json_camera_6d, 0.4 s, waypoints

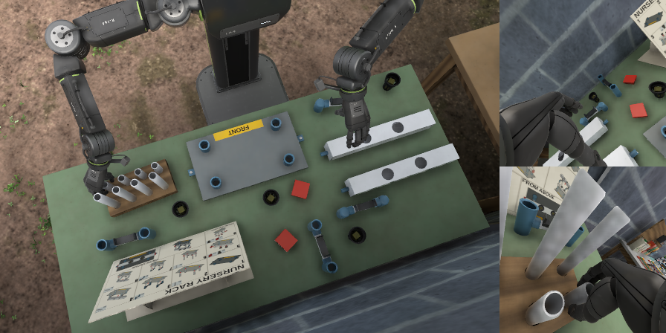R -464 64 1170, 0 24 97, -46 86 -22, 28, tips 13 18 105, 18 58 106, 3 58 105, -10 59 102, -23 62 92. L 257 -104 977, 0 24 97, -31 -92 23, 81, tips 13 10 103, 18 -89 104, 3 -90 105, -11 -90 102, -24 -88 86. Base. Camera 1215, 0 -25 -97
{"right": {"position": [-0.464, 0.064, 1.170], "rotation": [0.889, 0.444, -0.115, -0.459, 0.862, -0.215], "gripper": 0.028, "thumb": [0.013, 0.018, 0.105], "index": [0.018, 0.058, 0.106], "middle": [0.003, 0.058, 0.105], "ring": [-0.010, 0.059, 0.102], "little": [-0.023, 0.062, 0.092]}, "left": {"position": [0.257, -0.104, 0.977], "rotation": [-0.950, 0.304, -0.073, -0.313, -0.921, 0.232], "gripper": 0.081, "thumb": [0.013, 0.010, 0.103], "index": [0.018, -0.089, 0.104], "middle": [0.003, -0.090, 0.105], "ring": [-0.011, -0.090, 0.102], "little": [-0.024, -0.088, 0.086]}, "base": [0.000, 0.000, 0.000]}

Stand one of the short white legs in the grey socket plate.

{"right": {"position": [-0.464, 0.065, 1.172], "rotation": [0.888, 0.444, -0.115, -0.459, 0.862, -0.216], "gripper": 0.005, "thumb": [0.013, 0.024, 0.104], "index": [0.018, 0.050, 0.106], "middle": [0.003, 0.050, 0.105], "ring": [-0.010, 0.051, 0.102], "little": [-0.023, 0.055, 0.092]}, "left": {"position": [0.258, -0.104, 0.977], "rotation": [-0.950, 0.305, -0.073, -0.313, -0.921, 0.232], "gripper": 0.081, "thumb": [0.013, 0.010, 0.103], "index": [0.018, -0.089, 0.104], "middle": [0.003, -0.090, 0.105], "ring": [-0.011, -0.090, 0.102], "little": [-0.024, -0.088, 0.086]}, "base": [0.000, 0.000, 0.000]}
